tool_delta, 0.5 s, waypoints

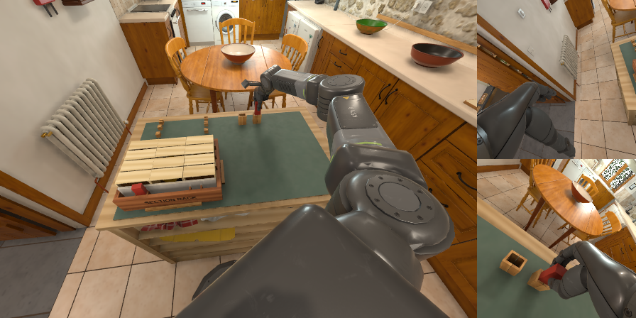R 101 499 758, 0 100 0, -14 0 99, 12, tips 15 33 124, 23 60 125, 7 60 125, -9 41 57, -18 35 59. L -624 73 29, 1 100 0, 61 0 -79, 96, tips 15 12 123, 21 -106 124, 4 -106 125, -13 -107 122, -28 -104 102. Base. Head -38 50. Camera 604, 0 77 64, 100 0 0

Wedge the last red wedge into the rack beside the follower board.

R520471389500500501489t505533485i498483493m498484492r500500499l501500500 L499501500500500500500 B500500500 E499500
